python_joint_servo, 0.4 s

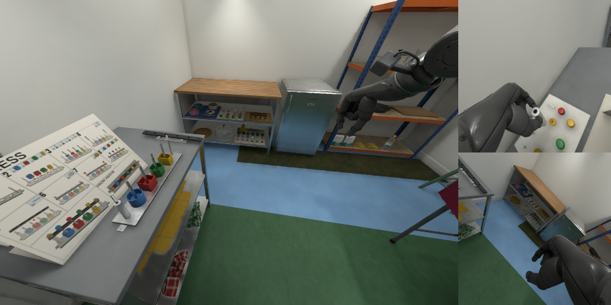R joints 141 71 -105 103 -89 82 -148, 475 -369 323, 0 0 -100, 100 0 0, 12, tips 14 28 125, 15 66 126, 6 43 74, -10 41 66, -22 39 60. L joints 122 66 -112 49 86 -60 33, 566 674 221, 14 -11 -98, -69 -72 -2, 6, tips 15 -32 124, 16 -62 125, 7 -45 63, -10 -42 56, -22 -42 51. Torso joints 230. Base. Head -6 33. Camera 132 -8 529, 78 -8 -62, -10 -100 1
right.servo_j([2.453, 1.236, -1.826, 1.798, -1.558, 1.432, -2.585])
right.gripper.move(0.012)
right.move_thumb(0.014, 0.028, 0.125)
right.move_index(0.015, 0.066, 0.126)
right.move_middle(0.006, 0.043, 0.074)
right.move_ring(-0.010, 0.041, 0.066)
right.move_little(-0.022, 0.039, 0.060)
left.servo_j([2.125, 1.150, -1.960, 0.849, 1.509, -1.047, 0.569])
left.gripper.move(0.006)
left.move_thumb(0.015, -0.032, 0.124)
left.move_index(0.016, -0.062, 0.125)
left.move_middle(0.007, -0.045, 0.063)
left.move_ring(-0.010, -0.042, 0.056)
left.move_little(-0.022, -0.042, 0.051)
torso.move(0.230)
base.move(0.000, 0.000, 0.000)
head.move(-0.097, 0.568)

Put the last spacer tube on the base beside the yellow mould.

right.servo_j([2.454, 1.236, -1.825, 1.797, -1.556, 1.433, -2.586])
right.move_thumb(0.015, 0.028, 0.125)
right.move_little(-0.021, 0.039, 0.059)
left.servo_j([2.214, 0.977, -1.944, 0.800, 1.511, -1.178, 0.430])
left.gripper.move(0.000)
left.move_thumb(0.016, -0.039, 0.122)
left.move_index(0.017, -0.055, 0.123)
left.move_ring(-0.010, -0.041, 0.057)
